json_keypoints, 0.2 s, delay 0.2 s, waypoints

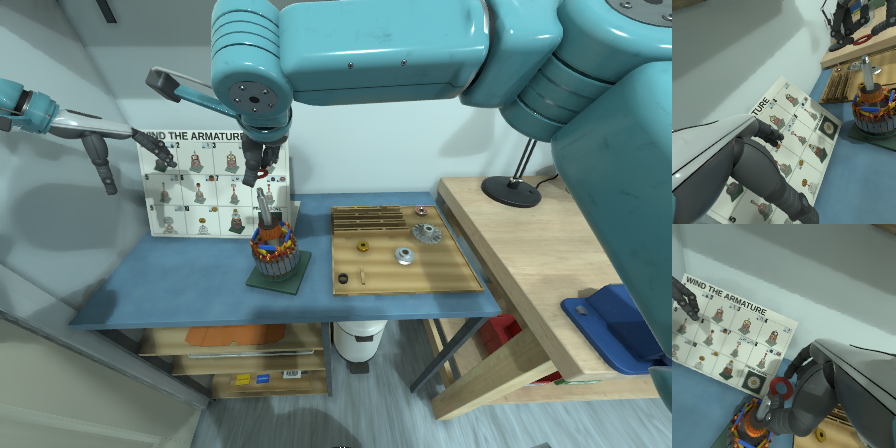R 554 43 1097, 12 32 -94, 94 -34 0, 17, tips 18 24 107, 17 68 108, 6 44 65. L 666 290 1067, -5 -14 -99, -68 73 -7, 96, tips 15 12 123, 21 -106 124, 4 -106 125. Base. Head -12 42. Camera 177 -17 1302, 73 -15 -67, -21 -98 0
{"right": {"points": [539.2, 4.6, 1210.0, 536.4, 49.3, 1097.2, 570.9, 36.6, 1097.3], "thumb": [17.8, 24.4, 106.7], "index": [17.2, 67.9, 108.2], "middle": [6.2, 44.5, 65.1]}, "left": {"points": [672.5, 306.7, 1185.3, 626.6, 332.0, 1062.7, 705.7, 247.5, 1070.6], "thumb": [15.2, 12.0, 123.1], "index": [21.2, -105.7, 124.2], "middle": [4.1, -106.2, 125.3]}, "base": [0.0, 0.0, 0.000], "head": [-0.210, 0.734]}

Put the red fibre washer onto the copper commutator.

{"right": {"points": [540.6, 11.8, 1189.8, 539.5, 56.6, 1077.2, 571.2, 45.0, 1077.3], "thumb": [16.8, 25.9, 105.7], "index": [17.4, 63.7, 106.4], "middle": [6.3, 44.5, 66.6]}, "left": {"points": [671.9, 306.2, 1185.2, 626.0, 331.4, 1062.7, 705.8, 247.5, 1070.5]}, "base": [0.0, -0.1, 0.000], "head": [-0.206, 0.733]}
